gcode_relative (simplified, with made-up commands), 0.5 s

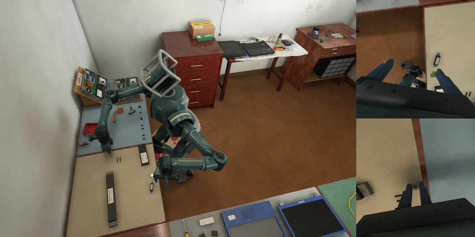R 506 30 46, 1 0 -100, -24 -97 0, 19. L 265 460 142, -1 0 -100, 83 -56 -1, 110. Base. Camera 434 920 1228, -31 -59 -75, -88 47 0

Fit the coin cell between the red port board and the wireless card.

T1 G91 G1 X-53.4 Y-125.1 Z13.9 A-0.1 B0.0 C10.2 S16.9
